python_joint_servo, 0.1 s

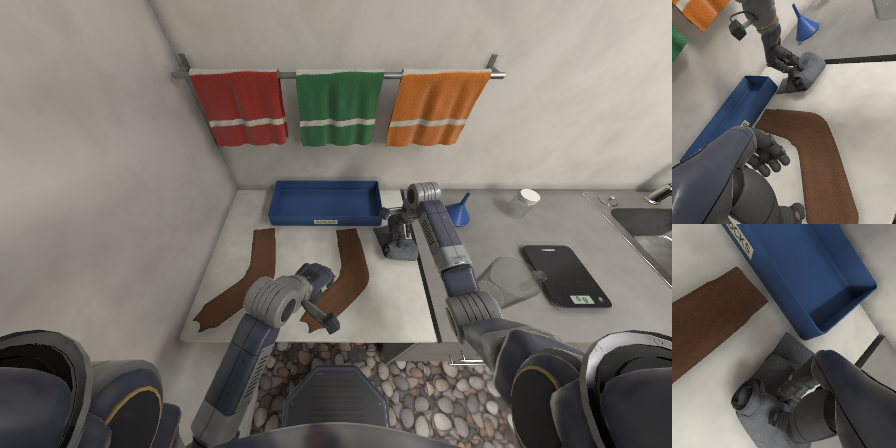R joints 21 39 -33 65 21 -87 -9, 539 -213 333, -41 -14 -90, 86 28 -43, 3, tips 16 35 125, 21 53 126, 4 52 126, -13 47 122, -28 49 110. L joints 2 -13 -31 126 -5 -78 -5, 330 40 401, 0 0 -100, -87 50 0, 46, tips 15 -16 124, 21 -77 125, 4 -77 125, -12 -78 122, -28 -80 109. Torso joints 753. Base. Head 0 52. Camera 108 -1 985, 62 0 -79, 0 -100 0
right.servo_j([0.363, 0.673, -0.571, 1.142, 0.370, -1.521, -0.161])
right.gripper.move(0.003)
right.move_thumb(0.016, 0.035, 0.125)
right.move_index(0.021, 0.053, 0.126)
right.move_middle(0.004, 0.052, 0.126)
right.move_ring(-0.013, 0.047, 0.122)
right.move_little(-0.028, 0.049, 0.110)
left.servo_j([0.034, -0.225, -0.535, 2.207, -0.080, -1.363, -0.079])
left.gripper.move(0.046)
left.move_thumb(0.015, -0.016, 0.124)
left.move_index(0.021, -0.077, 0.125)
left.move_middle(0.004, -0.077, 0.125)
left.move_ring(-0.012, -0.078, 0.122)
left.move_little(-0.028, -0.080, 0.109)
torso.move(0.753)
base.move(0.000, 0.000, 0.000)
head.move(0.001, 0.906)

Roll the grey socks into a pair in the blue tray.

right.servo_j([0.305, 0.758, -0.574, 0.984, 0.403, -1.522, -0.200])
right.gripper.move(0.000)
right.move_thumb(0.019, 0.069, 0.109)
right.move_index(0.019, 0.033, 0.117)
right.move_middle(0.005, 0.042, 0.121)
left.servo_j([0.034, -0.226, -0.535, 2.208, -0.080, -1.363, -0.079])
left.move_ring(-0.012, -0.077, 0.121)
left.move_little(-0.027, -0.079, 0.109)
